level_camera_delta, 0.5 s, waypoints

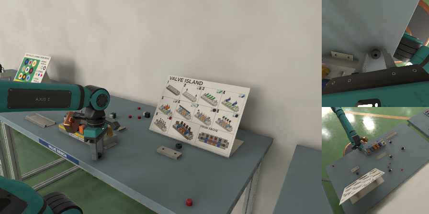R -227 450 776, 0 100 0, -16 0 -99, 41. Camera 469, 1 31 95, 100 -4 0

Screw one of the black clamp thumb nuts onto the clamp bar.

R499503500500500500473
